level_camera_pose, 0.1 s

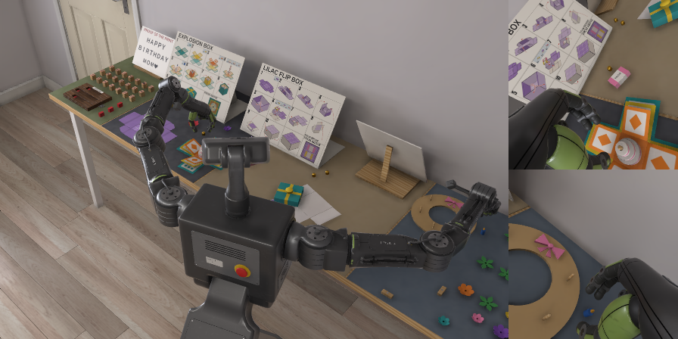R 734 1262 1289, 3 100 4, 62 -5 78, 38, tips 15 20 124, 24 73 126, 6 73 125, -10 40 66, -21 39 60. L -214 1208 1740, 1 100 0, -99 1 -17, 38, tips 15 -20 124, 24 -73 125, 6 -74 125, -10 -40 66, -21 -39 59. Base. Camera 1340, 0 63 78, 100 1 0
R683816572503600504562495578038t500500500i500500500m500500500r500500500l500500500 L446802685501600500401501483038t500500500i500500500m500500500r500500500l500500500 B500500500

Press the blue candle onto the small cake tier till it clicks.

R691816572505600504566494575038 L446802685501600500401501483039r500499499l500500499
